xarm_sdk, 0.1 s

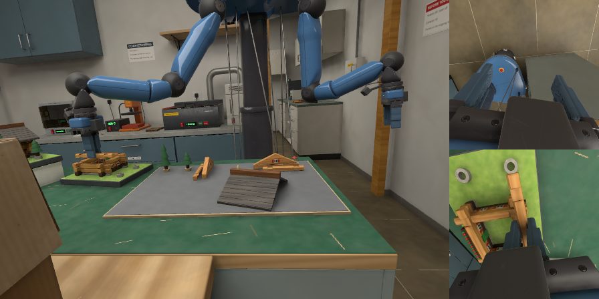R 356 -675 103, 0 1 -100, 93 -37 0, 13. L 352 406 110, 7 5 -100, 88 -47 4, 94. Base. Camera 1175 -316 271, -97 9 -23, 11 99 -7
right.set_servo_cartesian([356.1, -674.7, 103.1, 180.0, -0.5, 68.2])
right.set_gripper_position(116)
left.set_servo_cartesian([351.7, 405.7, 109.8, 177.7, -4.3, 62.2])
left.set_gripper_position(850)
base.move(0.0, 0.0, 0.0)

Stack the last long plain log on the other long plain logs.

right.set_servo_cartesian([331.1, -699.3, 96.8, 180.1, 0.0, 67.2])
right.set_gripper_position(0)
left.set_servo_cartesian([351.7, 405.5, 109.6, 177.8, -4.4, 62.2])
base.move(0.2, -0.2, 0.0)
